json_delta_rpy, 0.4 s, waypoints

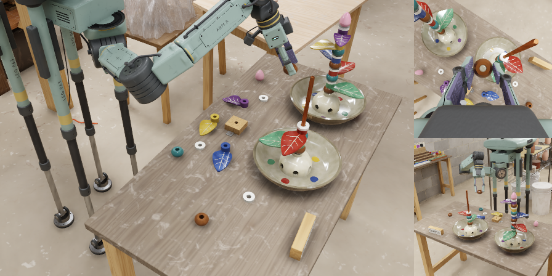R 778 165 335, 40 25 -88, 53 -85 -1, 40. Base. Camera 1155 -851 998, -40 63 -67, 84 55 0

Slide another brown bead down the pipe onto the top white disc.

{"arm": {"position": {"x": 63.8, "y": -41.8, "z": 69.5}, "rotation": {"roll": 0.1, "pitch": -0.5, "yaw": -1.6}, "grip": 0.29}, "base": {"forward": -0.1, "left": 0.0, "turn_left": 0.0}}
